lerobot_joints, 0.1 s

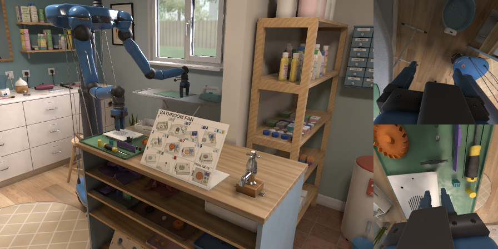R joints 18 11 92 0 -103 -15, 482 -347 97, 0 1 -100, -6 -100 -1, 27. L joints 53 26 73 0 -100 -53, 392 624 121, 0 0 -100, 0 -100 0, 94. Torso joints 833. Base. Camera 1593 -1594 639, -45 84 -30, 88 47 2
{"right_j1.pos": 18.3, "right_j2.pos": 10.8, "right_j3.pos": 91.8, "right_j4.pos": 0.4, "right_j5.pos": -102.6, "right_j6.pos": -14.9, "right_grip.pos": 28, "left_j1.pos": 52.7, "left_j2.pos": 26.4, "left_j3.pos": 73.1, "left_j4.pos": 0.0, "left_j5.pos": -99.6, "left_j6.pos": -52.7, "left_grip.pos": 100, "t1.pos": 832.6, "forward.pos": 0.0, "left.pos": 0.0, "turn_left.pos": 0.0}

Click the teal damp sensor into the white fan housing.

{"right_j1.pos": 24.3, "right_j2.pos": 12.0, "right_j3.pos": 90.1, "right_j4.pos": -0.1, "right_j5.pos": -102.3, "right_j6.pos": -19.5, "right_grip.pos": 28, "left_j1.pos": 52.7, "left_j2.pos": 26.4, "left_j3.pos": 73.1, "left_j4.pos": 0.0, "left_j5.pos": -99.5, "left_j6.pos": -52.6, "left_grip.pos": 100, "t1.pos": 832.6, "forward.pos": 0.1, "left.pos": 0.0, "turn_left.pos": 0.0}
